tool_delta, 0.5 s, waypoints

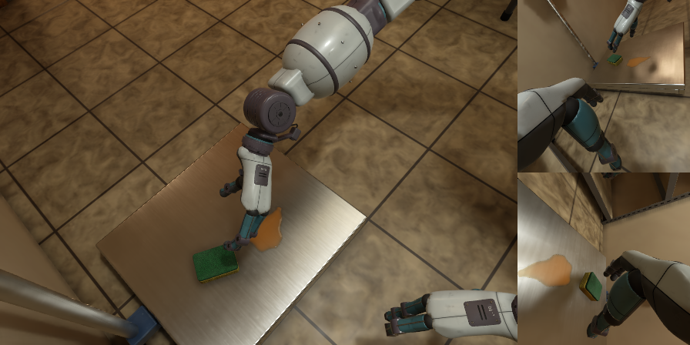R -102 732 319, -60 78 -16, 21 -3 -98, 111, tips 21 -8 153, 30 123 154, 6 124 154. L 273 703 98, 0 100 0, 100 0 2, 119, tips 21 13 152, 30 -130 154, 6 -130 154. Camera 917, -5 86 51, 100 5 0

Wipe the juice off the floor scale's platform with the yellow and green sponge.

R491516516496498490500t500500500i500499501m500501500 L500500500500500500500
